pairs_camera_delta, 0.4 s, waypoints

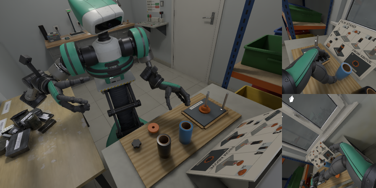R -194 -13 471, 98 -13 16, 20 75 -63, 96, tips 15 -12 123, 21 106 124, 4 106 125, -13 107 122, -28 104 102. L 179 53 635, 23 95 -22, -97 22 -7, 72, tips 15 -4 124, 21 -90 125, 4 -91 125, -12 -91 121, -27 -93 108. Camera 591, -13 -79 -60

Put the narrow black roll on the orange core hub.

R: position x=+0 y=+0 z=+0 | L: position x=-90 y=+77 z=-50 rotation rx=-2.1 ry=+5.5 rz=+3.9 grip=+1 thumb thumb_x=+0 thumb_y=+1 thumb_z=+0 index index_x=+0 index_y=+0 index_z=+0 middle middle_x=+0 middle_y=+0 middle_z=+0 ring ring_x=+0 ring_y=+0 ring_z=+0 little little_x=+0 little_y=-1 little_z=+0
